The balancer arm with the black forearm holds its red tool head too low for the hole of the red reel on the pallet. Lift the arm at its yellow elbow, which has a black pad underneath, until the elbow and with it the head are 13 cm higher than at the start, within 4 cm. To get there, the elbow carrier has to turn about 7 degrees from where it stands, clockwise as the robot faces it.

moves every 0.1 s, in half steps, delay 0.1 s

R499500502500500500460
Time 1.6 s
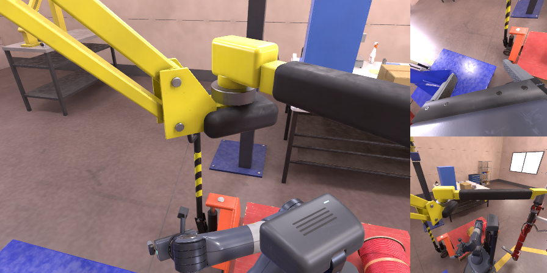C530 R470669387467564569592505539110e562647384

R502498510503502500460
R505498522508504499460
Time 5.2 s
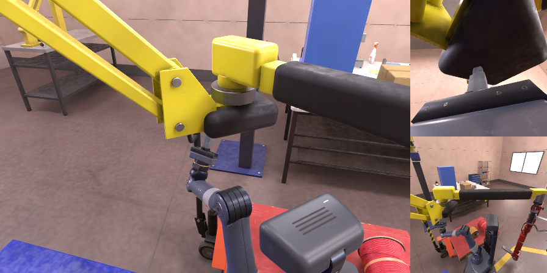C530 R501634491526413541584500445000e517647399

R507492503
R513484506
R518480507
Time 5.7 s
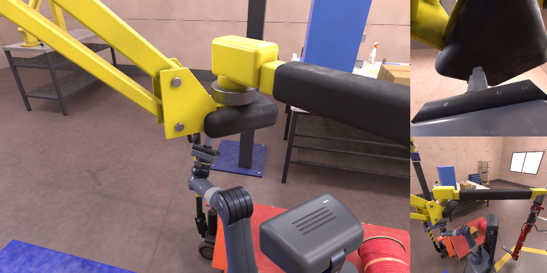C530 R504631492527413541584500446000e519646398

R521480506
R519478508
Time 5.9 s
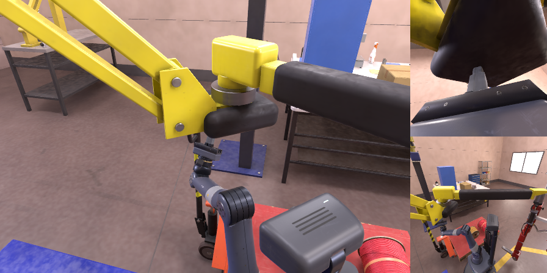C530 R506629493527413541584500445000e519646398

R519476508499500502500
R524472509
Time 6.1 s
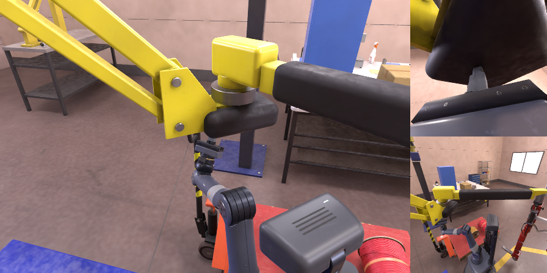C530 R508627494527413541584500445000e520645397

R534460512499500502500
R546442517
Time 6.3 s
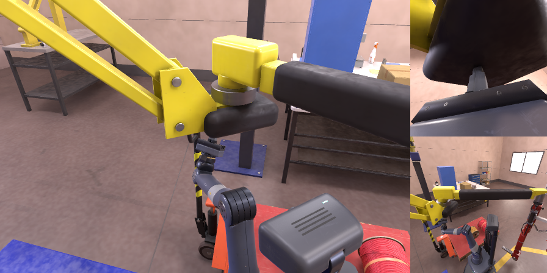C530 R509626494527413542584500446000e521645397

R556428520499502504500
R559420519499502504500
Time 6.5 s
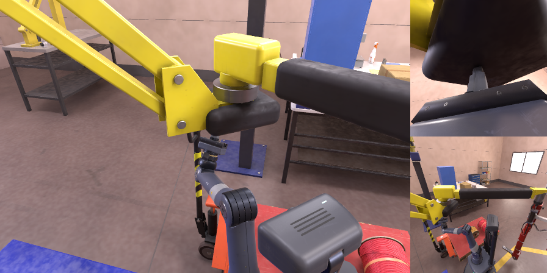C530 R511623496526414543584499446000e522645396

R560420518
R554424516500500503500
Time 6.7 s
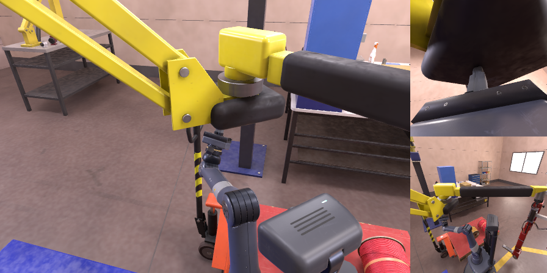C530 R516618498528414544584499445000e524644395

R547430512499500504500
R539440509
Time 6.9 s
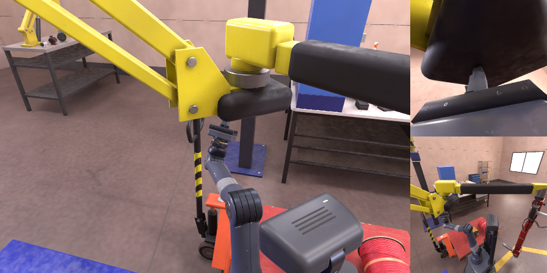C530 R522610500528415544584499445000e525644394

R533446506
R527454504500500500500
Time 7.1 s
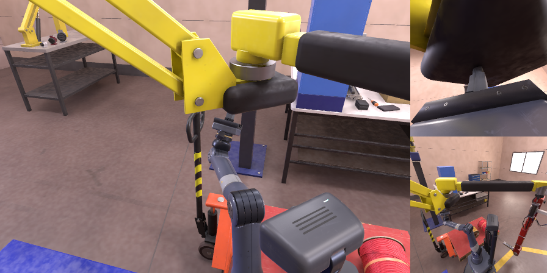C530 R527605502529416545584500445000e526644394

R523458503
R519462502502500501500
